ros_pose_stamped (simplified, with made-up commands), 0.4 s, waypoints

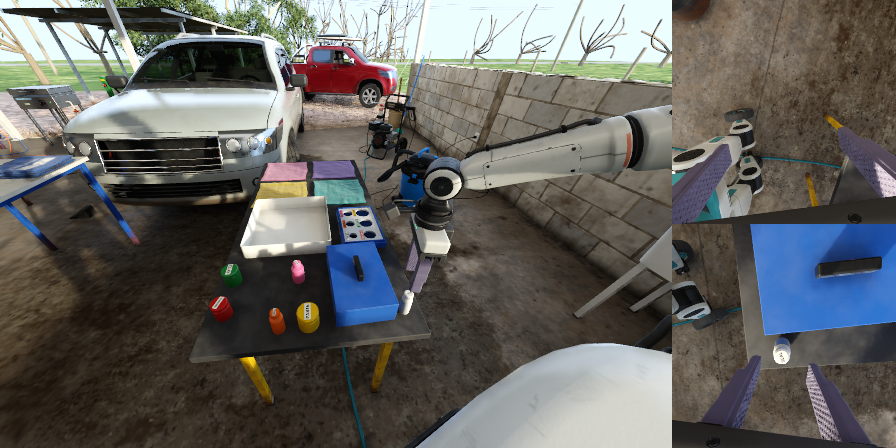R 370 -378 143, 0 0 -100, 82 -58 0, 55. L 320 321 338, 0 0 -100, 100 0 0, 128. Base. Head -29 37. Camera 146 -42 575, 70 -38 -61, -48 -88 0
right_pose: {position: {x: 0.3697, y: -0.3781, z: 0.1433}, orientation: {x: -0.888, y: -0.460, z: 0.002, w: 0.000}}
right_gripper: {position: 0.0550}
left_pose: {position: {x: 0.3197, y: 0.3205, z: 0.3379}, orientation: {x: -0.708, y: -0.706, z: 0.000, w: 0.001}}
left_gripper: {position: 0.1280}
base: {forward: 0.0000, left: 0.0000, turn_left: 0.000}
head: {pan: -0.500, tilt: 0.650}

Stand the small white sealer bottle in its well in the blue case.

right_pose: {position: {x: 0.3667, y: -0.3797, z: 0.0470}, orientation: {x: -0.887, y: -0.462, z: -0.001, w: 0.003}}
right_gripper: {position: 0.0481}
left_pose: {position: {x: 0.3198, y: 0.3204, z: 0.3380}, orientation: {x: -0.709, y: -0.705, z: 0.001, w: 0.000}}
head: {pan: -0.499, tilt: 0.652}
